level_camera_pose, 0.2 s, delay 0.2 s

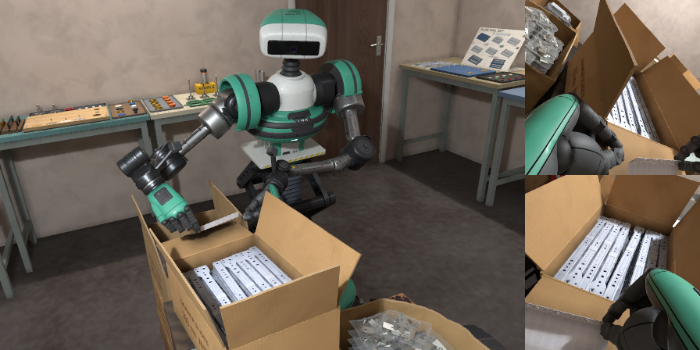R -199 544 940, 37 90 22, 50 0 -87, 0, tips 15 43 124, 17 54 125, 6 45 63, -10 43 56, -22 41 51. L -72 561 1016, -80 21 -56, -59 -11 80, 0, tips 15 -43 124, 16 -53 125, 6 -45 63, -10 -43 56, -22 -41 51. Base. Camera 1483, -2 40 92, 100 5 0
R450636485537590522550500413000t500500500i500500500m500500500r500500500l500500500 L482640504420521444441489580000t500500500i500500500m500500500r500500500l500500500 B500500500

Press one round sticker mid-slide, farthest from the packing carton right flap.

R447634483537590522549500413000t501509497i501491496 Lt502486495i502513495r500501500
